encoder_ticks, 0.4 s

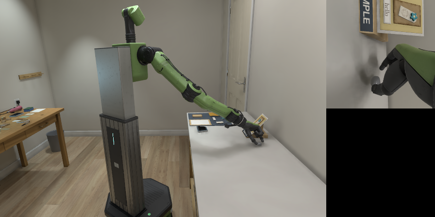R joints -4 52 45 -19 19, 310 -759 21, -22 -64 -74, 95 -32 0, 27, tips 16 18 124, 15 76 126, 6 44 74, -10 40 66. Torso joints 787. Base. Camera -898 -1046 561, 74 62 -27, 63 -77 -4
1998,2637,2557,1834,2261,27,16,18,124,15,76,126,6,44,74,-10,40,66,787,0,0,2048

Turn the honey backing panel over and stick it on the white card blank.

1971,2652,2596,1811,2286,27,16,18,124,15,75,126,6,43,73,-10,40,66,787,0,0,2048
